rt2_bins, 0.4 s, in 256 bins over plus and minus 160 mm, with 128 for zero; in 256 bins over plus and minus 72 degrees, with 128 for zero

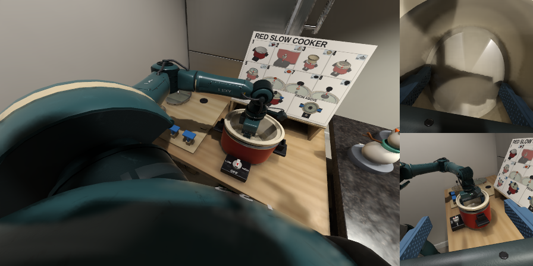R 522 -168 341, -17 97 -18, 99 17 0, 110. L 458 204 74, 3 -6 -100, -93 -38 0, 103. Base. Head 50 49. Camera 80 60 504, 42 51 -75, 77 -64 0

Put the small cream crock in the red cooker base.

0 128 128 128 128 128 128 0 128 128 128 128 128 128 0 128 128 128 128 128
